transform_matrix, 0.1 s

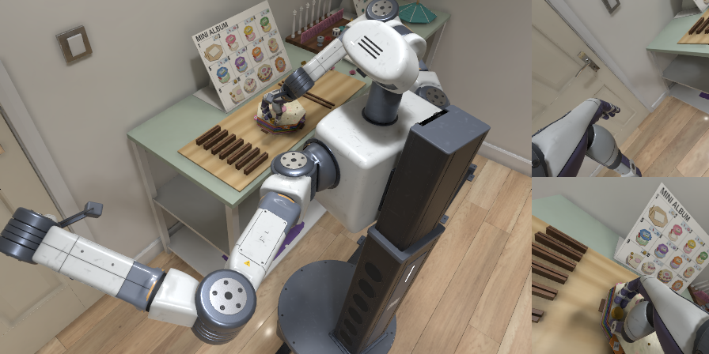R 501 -41 68, 0 0 -100, 100 5 0, 27, tips 15 25 124, 24 68 125, 6 68 126, -10 40 66, -21 40 59. L 229 703 223, 0 0 -100, -100 0 0, 96, tips 15 12 123, 21 -106 124, 4 -106 125, -13 -107 122, -28 -104 102. Base. Camera -374 631 925, 55 -41 -72, -58 -81 1
right matrix: -0.049 0.999 -0.001 0.501 0.999 0.049 0.002 -0.041 0.002 -0.001 -1.000 0.068; gripper: 0.027; thumb: 0.015 0.025 0.124; index: 0.024 0.068 0.125; middle: 0.006 0.068 0.126; ring: -0.010 0.040 0.066; little: -0.021 0.040 0.059
left matrix: 0.001 -1.000 0.000 0.229 -1.000 -0.001 0.000 0.703 0.000 0.000 -1.000 0.223; gripper: 0.096; thumb: 0.015 0.012 0.123; index: 0.021 -0.106 0.124; middle: 0.004 -0.106 0.125; ring: -0.013 -0.107 0.122; little: -0.028 -0.104 0.102
base: 0.000 0.000 0.000

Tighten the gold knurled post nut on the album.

right matrix: -0.247 0.969 -0.001 0.501 0.969 0.247 0.002 -0.041 0.002 -0.001 -1.000 0.067; gripper: 0.028; middle: 0.005 0.068 0.125; ring: -0.010 0.040 0.065; little: -0.021 0.039 0.060
